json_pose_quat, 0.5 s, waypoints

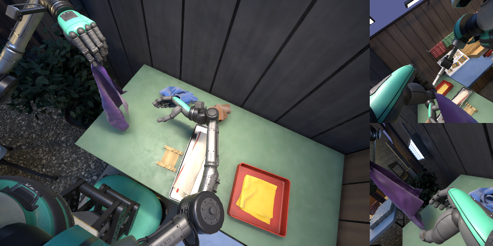R 507 -82 953, -64 70 -31, 74 68 0, 63, tips 15 8 124, 21 86 125, 4 85 125, -13 86 121, -27 88 109. L 460 78 1184, -21 -53 -82, 28 77 -57, 0, tips 11 -43 125, 18 -51 126, 3 -51 127, -13 -47 121, -27 -49 109. Base. Camera 238 -305 1560, 41 15 -90, 45 -89 5
{"right": {"position": [0.507, -0.082, 0.953], "rotation": [0.539, -0.326, -0.740, -0.237], "gripper": 0.063, "thumb": [0.015, 0.008, 0.124], "index": [0.021, 0.086, 0.125], "middle": [0.004, 0.085, 0.125], "ring": [-0.013, 0.086, 0.121], "little": [-0.027, 0.088, 0.109]}, "left": {"position": [0.460, 0.078, 1.184], "rotation": [0.059, -0.169, -0.940, 0.292], "gripper": 0.000, "thumb": [0.011, -0.043, 0.125], "index": [0.018, -0.051, 0.126], "middle": [0.003, -0.051, 0.127], "ring": [-0.013, -0.047, 0.121], "little": [-0.027, -0.049, 0.109]}, "base": [0.000, 0.000, 0.000]}

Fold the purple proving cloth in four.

{"right": {"thumb": [0.015, 0.007, 0.125]}, "left": {"thumb": [0.018, -0.069, 0.114], "index": [0.020, -0.036, 0.119], "middle": [0.004, -0.041, 0.121]}}
